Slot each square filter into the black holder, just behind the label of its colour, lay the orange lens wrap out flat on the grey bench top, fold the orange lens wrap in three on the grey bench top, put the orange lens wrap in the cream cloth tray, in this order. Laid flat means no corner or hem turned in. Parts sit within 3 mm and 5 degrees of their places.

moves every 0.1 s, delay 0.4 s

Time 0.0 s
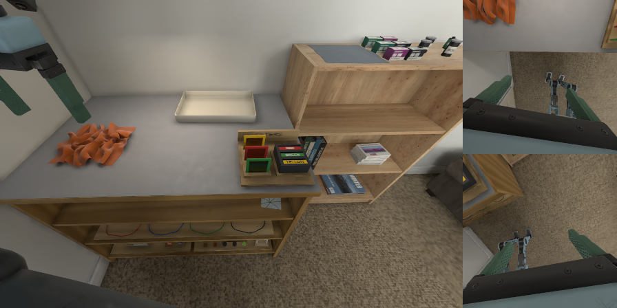C547 R608556281500600499598500482110e626499207 L423544313499600501598501482110e369502259 E511545

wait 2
L498500500500499500500
L496499501501498499500
L493499501502497498500
L490499501502496497500e492506492
L488500501502495496500e491507490
L487500501502494495500e490510489
L485501501503493495500e488513488
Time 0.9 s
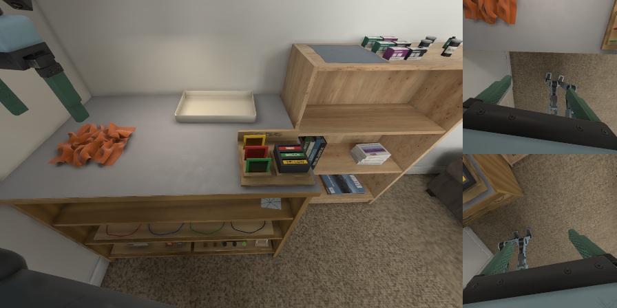C547 R608556281500600499598500482110e626499207 L421544313501600502599500484110e368503258 E511545

L484501502503493494500e487516488
L484502502503493493500e487518488
L484505503503492492500e486522488
L485506503503492491500e486525488
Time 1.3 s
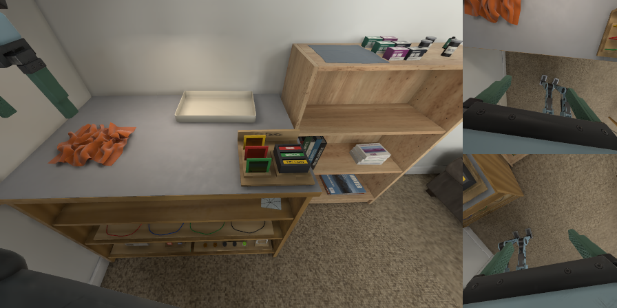C547 R608556281500600499598500482110e626499206 L415544314507600506600493493110e363508253 E511546

L487507504503493491500e488526491
L490509505503494490500e489530494
L494510506503494489500e490533496
L498511507502495489500e492535500
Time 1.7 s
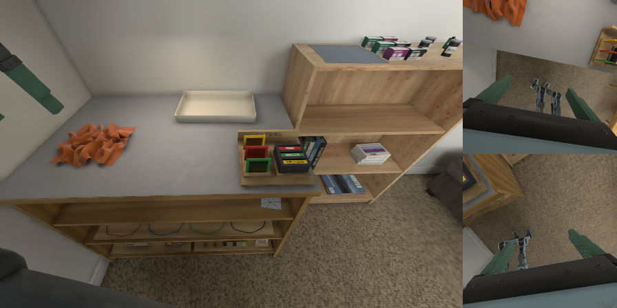C547 R608556281500600499598500482110e626499207 L409545315517598511598483502110e359514249 E511545

L503512508502496489500e495534504
L508512511502498488500e497535508
L514510512502499488500e501534513
L520509513502500489500e503532517
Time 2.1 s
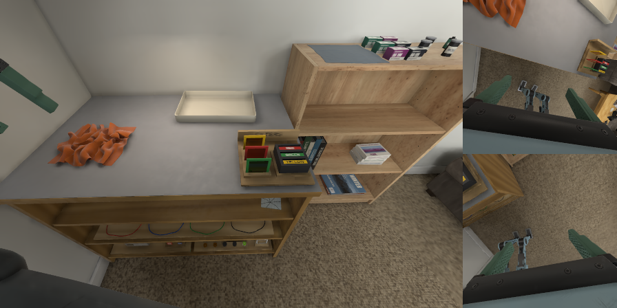C547 R608556281500600499598500482110e626499207 L406549317531593518594467510110e354527246 E511545

L525507514502502490500e507530522
L530507514501503491500e511528527
L530514513499505496500e513526528
L527525511496506502500e516522530
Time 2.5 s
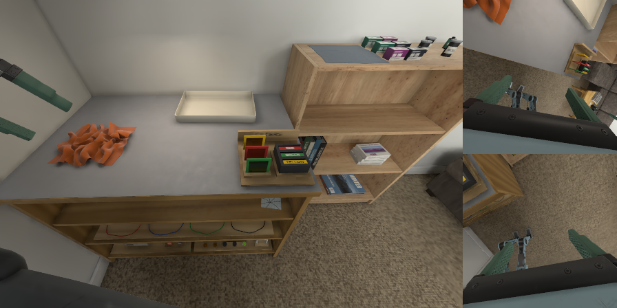C547 R608556281500600499598500482110e626499207 L411555322548585521585449511110e353546251 E511545

L525532509494506506500e518516531
L524533507494507509500e519513530
L524529505495508511500e521510530
L524525504496508512500e522505530
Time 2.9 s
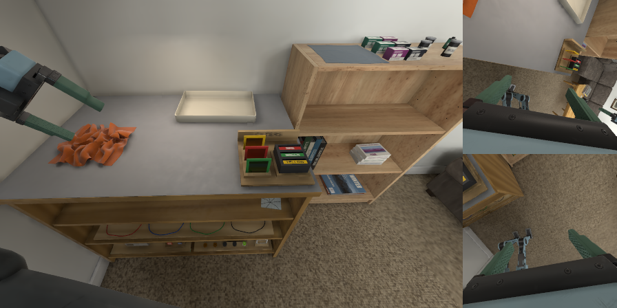C547 R608556281500600499598500482110e626499207 L422559327555581518582443507110e357555260 E511545

L524522504497507512500e522502528
L523519503498507512500e522501526
L521515503499507513500e523499525
L518513503499507513500e521496522
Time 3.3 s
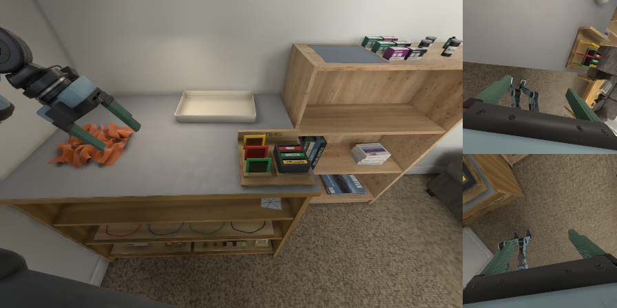C547 R608556281500600499598500482110e626499207 L434574330542591504591458501110e368562277 E511545

L516510502500506512500e519494519
L514507502501505511500e518494517
L512505502502505510500e517494515
L509504502502504509500e514493512
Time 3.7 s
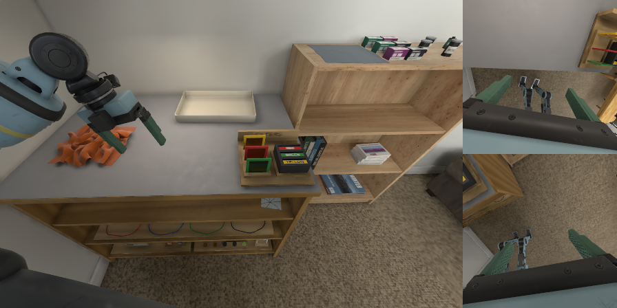C547 R608556281500600499598500482110e626499207 L443581332524597498597476492110e378561287 E511545

L507503502502503508500e512493510
L506502502501503507500e510495508
L504501501501502505500e508496506
L503500501501501503500
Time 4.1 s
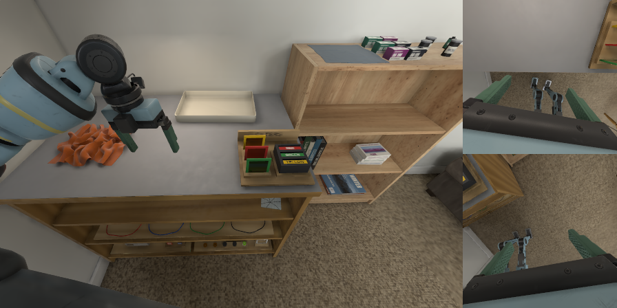C547 R608556281500600499598500482110e626499207 L448583333510599498598490485110e383559293 E511545

hold
hold
hold
R501505497500502500500 L503502506500501500500e502495502
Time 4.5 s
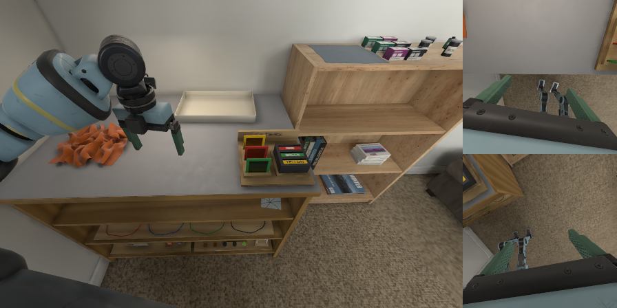C547 R608556281500600499598500482110e626499207 L450584334500600500598500482110e388557297 E511545

R502512493500504500500 L507504514500502500500e507488506
R504522487500507500500 L513507525500503500500e514486510
R505530482500510500500 L517509534500503500500e523490514
R506534479500512500500 L519511540500503500500e529496515
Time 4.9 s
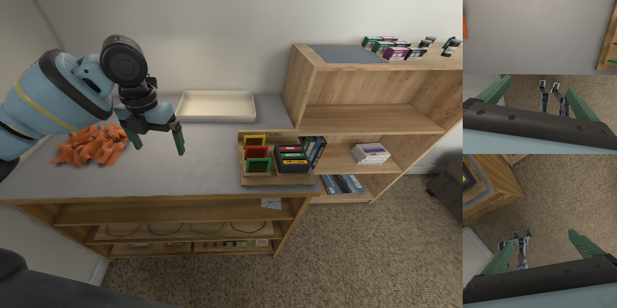C547 R608557281500600499598500481110e627500206 L451584335500600500598500481110e389556297 E511545

R506536478500512500492 L519512543501504500460
R506536478500512500500 L520512544501505500460
R506537478500512500491 L520512543501504500460
R506535478500512500500e506523479 L520511542501504500460
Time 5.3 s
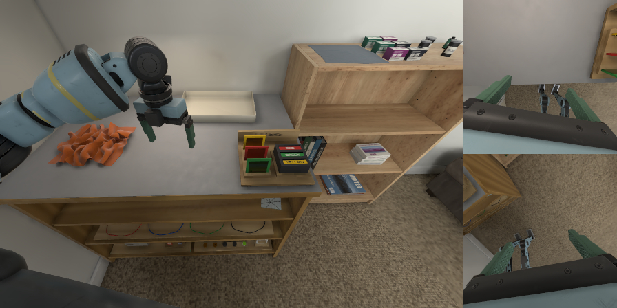C547 R610568273500600499595500467110e631507200 L457588348500600499597500477110e398551303 E511545

R505532480500511500500e500507480 L518510538501504500460
R504524485500508500500 L513508529501503500460
R503516490500505500500 L508506519501502500460
R501507494500503500500 L504503510501501500466
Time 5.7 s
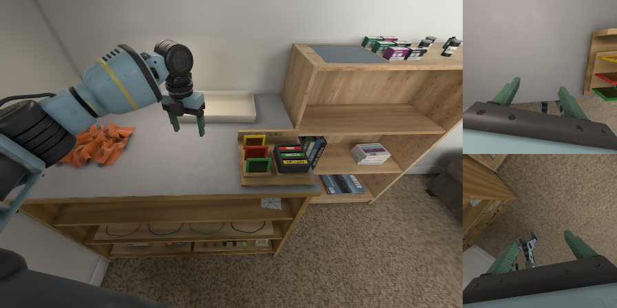C547 R612582265500600500588500453094e635518193 L465592364500600499596500472070e411551307 E511545

R500502498500501500497 L502501504
hold
hold
hold
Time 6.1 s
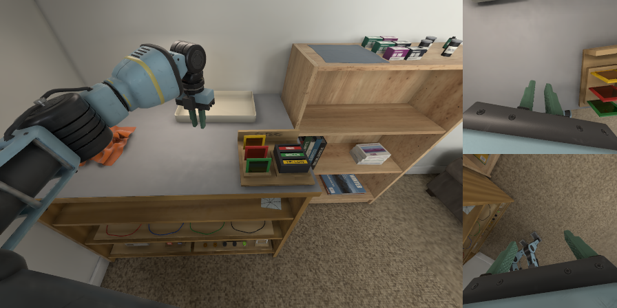C547 R614592259500600500583500444094e634519187 L470595375500600499595500468012e428550310 E511545

hold
B501501503
B505504512
B511508525
B516513538
L498502502500500500500 B520518550
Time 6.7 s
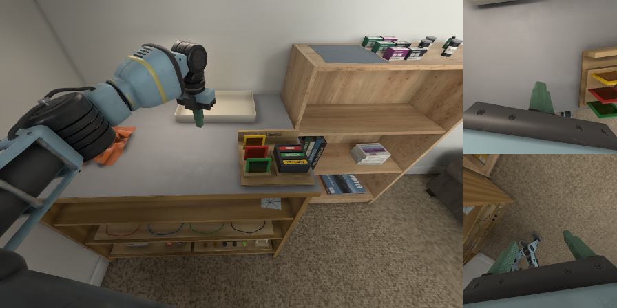C547 R614592259500600500582500443091e634519187 L470595376500600500595500468000e430549310 E511545

B524521559
B527524567
B529526572
B530527575
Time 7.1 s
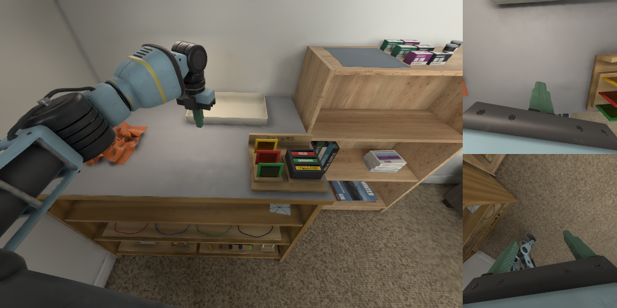C547 R614592259500600500582500443091e633519192 L470595376500600500595500468000e426550311 E511545

B530527575
B529526574
B528524569
B525522562
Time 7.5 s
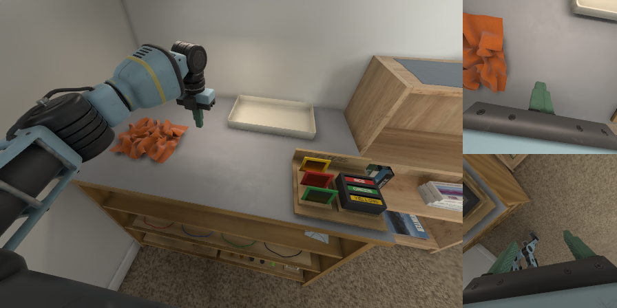C547 R614592259500600500582500443091e633519193 L470595375500600500595500468000e425550310 E511545

B521519553
B517515543
B513510531
B507506518
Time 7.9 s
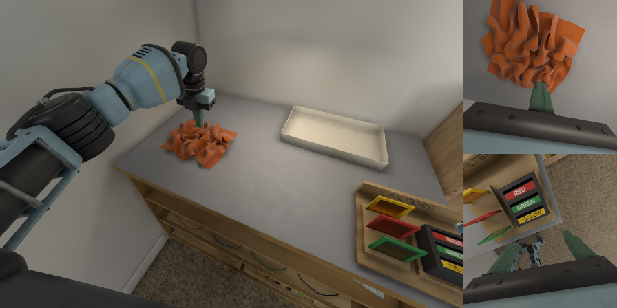C547 R614592259500600500582500443091e634519187 L470595375500600500595500468000e429550310 E511545

hold
hold
hold
hold
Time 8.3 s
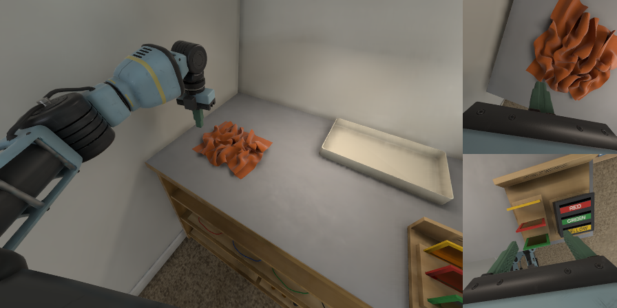C547 R614591259500600500582500443091e635519187 L470595375500600500595500468000e430549310 E511545

L500501501
hold
hold
E499500
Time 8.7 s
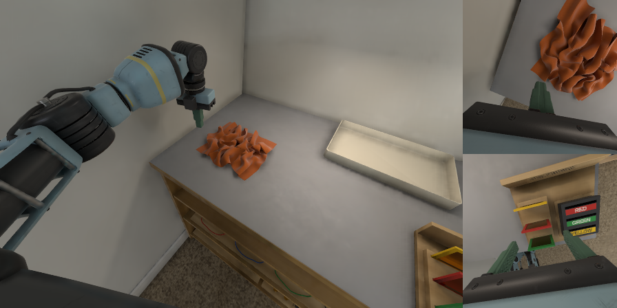C547 R614592259500600500582500443091e634519187 L470595376500600500595500468000e429550311 E511545

E486506
E460518
E434531
E422536
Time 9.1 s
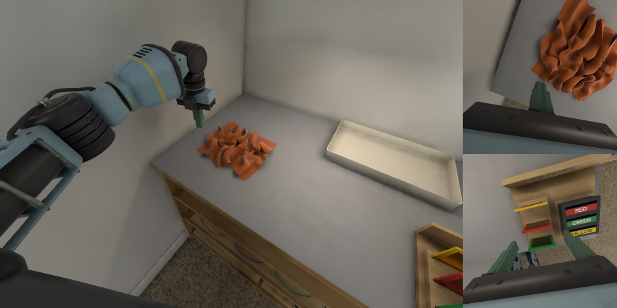C547 R614592259500600500582500443091e634519187 L470595376500600500595500468000e429550310 E511545

E434531
hold
hold
hold
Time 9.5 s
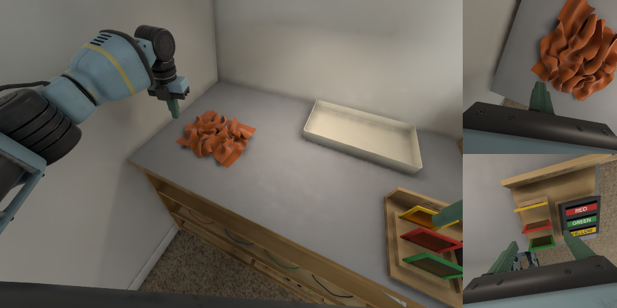C552 R604589285500600500593500463091e640517219 L438593367500600500599500489000e413547294 E498551

hold
hold
hold
hold
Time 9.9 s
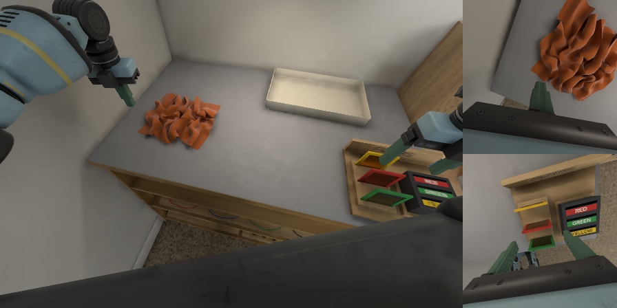C556 R595588300500600500597500476091e640515240 L420592358500600500600500503000e405546283 E490555

R499506501
R498512503
R498518504
R498521504
R498522503
R499521502
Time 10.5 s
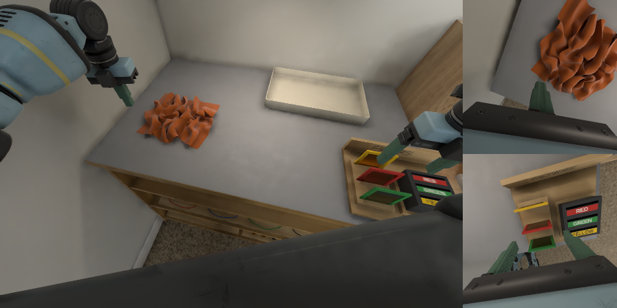C556 R595591301500600500597500476091e641517241 L420592358500600500600500503000e405546283 E490555

R500519501
R500515500
R499508500
R499502500
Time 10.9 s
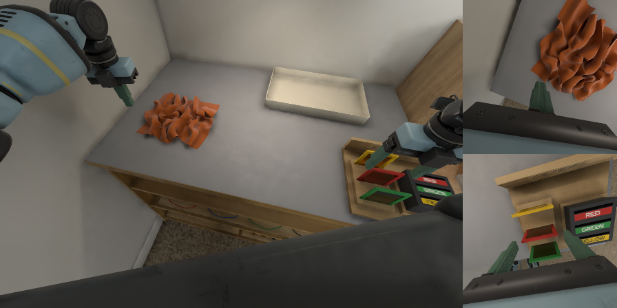C556 R594599302500600500597500476091e641522244 L420592358500600500600500503000e405546283 E490555

hold
R500500500500499500477
hold
hold
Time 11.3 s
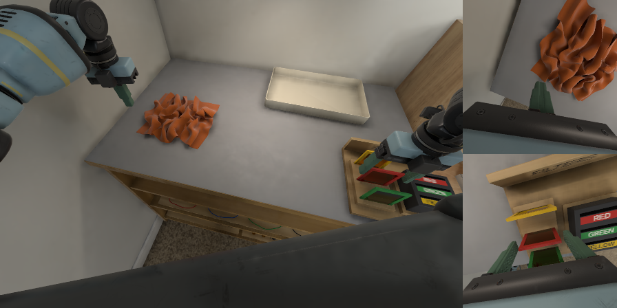C556 R594604302500600500597500476091e642526246 L420592358500600500600500503000e405546283 E490555

hold
hold
hold
R500495500
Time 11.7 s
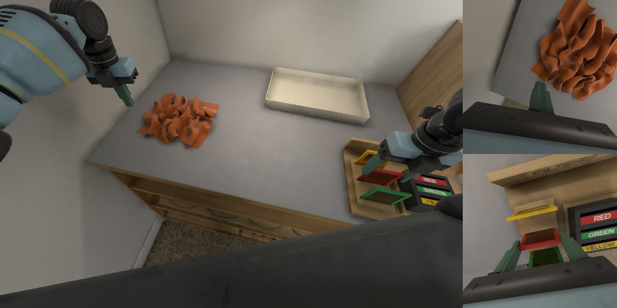C556 R594604302500600500597500477075e642526246 L420592358500600500600500503000e405546283 E490555

R500488500
R500477500
R500467500
R502459500
R505456500
R517465500
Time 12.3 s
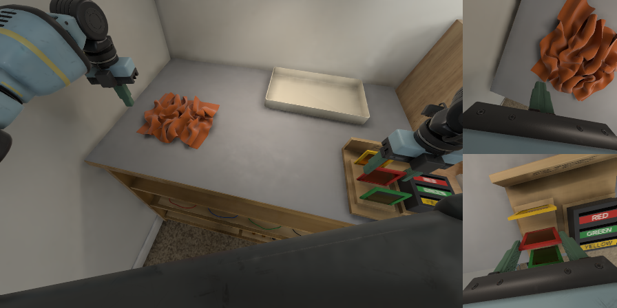C556 R594602302500600500597500477075e642525246 L420592358500600500600500503000e405546283 E490555

R530478500
R542489500500501500500
R549497500500501499500
R549504500
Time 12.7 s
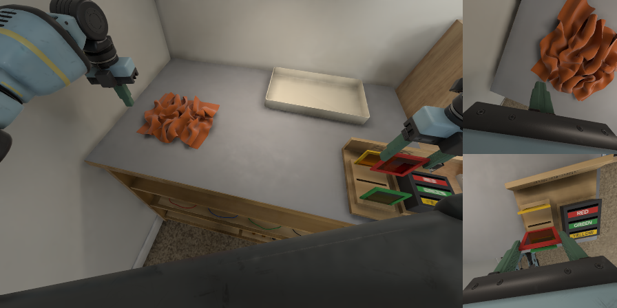C556 R595585302500600500597500477075e640516241 L420592358500600500600500503000e405546283 E490555

R544510500
R529519500
R515525500
R505522500
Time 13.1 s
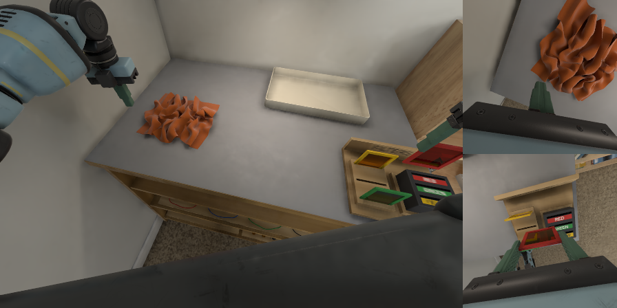C556 R614579302500600500597500476075e639510230 L420592358500600500600500503000e405546283 E490555

R501513500
R500506499
hold
hold
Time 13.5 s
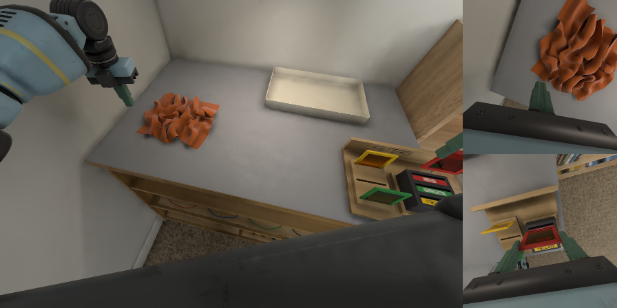C556 R625586302500600500597500476075e639511229 L420592358500600500600500503000e405546283 E490555

hold
R499501500
R498503500
R499505500
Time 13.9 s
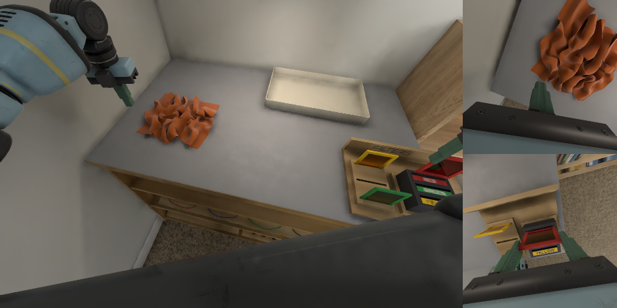C556 R625590302500600500597500476075e640512230 L420592358500600500600500503000e405546283 E490555

R500505500
R500505500
R500505500
R500504500
hold
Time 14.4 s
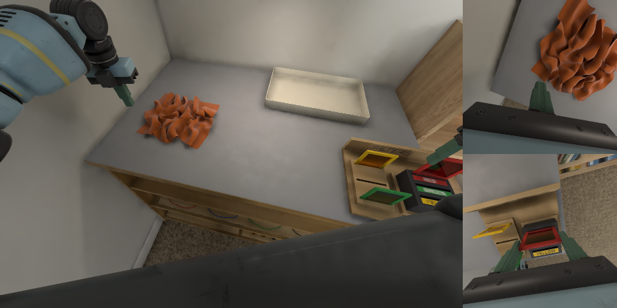C556 R624592302500600500597500476075e640512231 L420592358500600500600500503000e405546283 E490555

hold
hold
R500507500
R500515500
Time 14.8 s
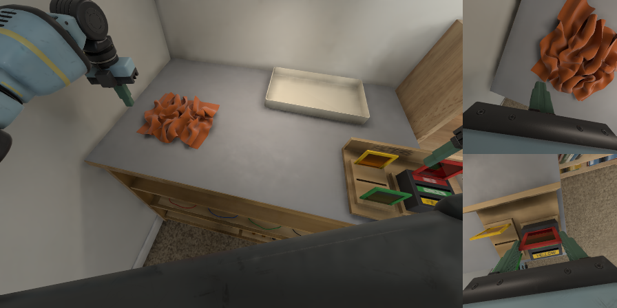C556 R624593302500600500597500476075e640513231 L420592358500600500600500503000e405546283 E490555

R500520500
R500520500
R500515500
R500509500500499500517
hold
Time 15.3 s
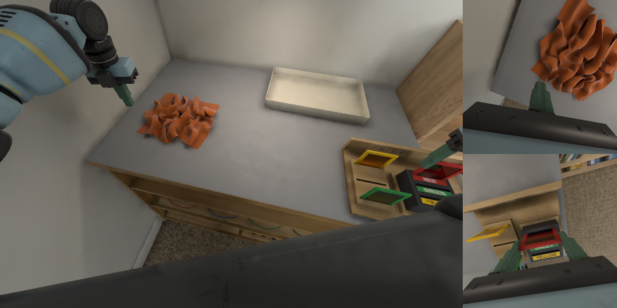C556 R624598302500600500597500476075e641515233 L420592358500600500600500503000e405546283 E490555

hold
hold
hold
hold
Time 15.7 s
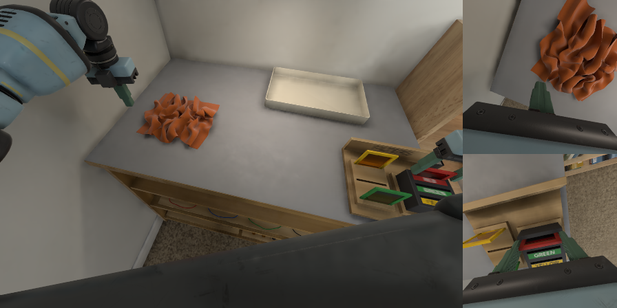C556 R624603302500600500597500477083e641516234 L420592358500600500600500503000e405546283 E490555

R500493500
R499485500
R495478498
R489477496
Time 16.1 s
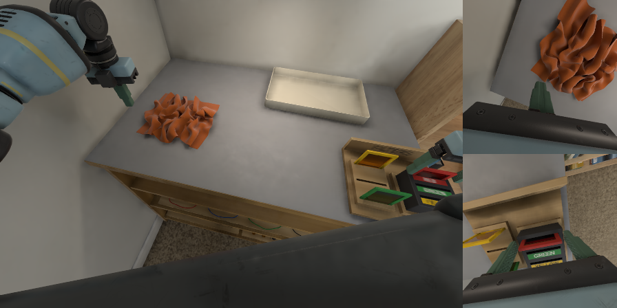C556 R624603302500600500597500477092e641516234 L420592358500600500600500503000e405546283 E490555

R477483491
R466493487
R459499484500501500500
R456501483
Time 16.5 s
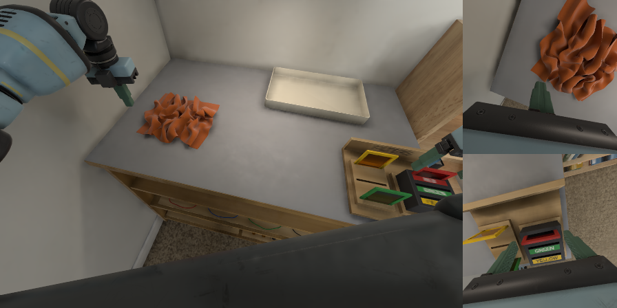C556 R623596302500600500597500477092e640513231 L420592358500600500600500503000e405546283 E490555

R456502483
R459502484
R468501487
R478501491
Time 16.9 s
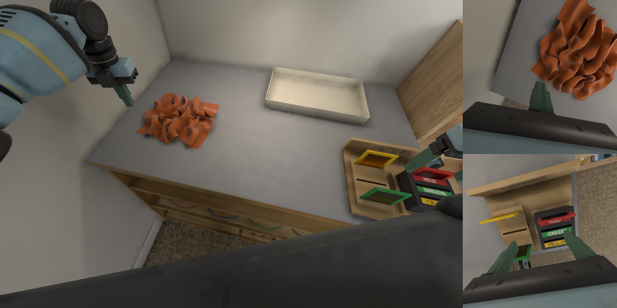C556 R608593296501600500597499476092e639511231 L420592358500600500600500503000e405546283 E490555

R488501496
hold
hold
hold
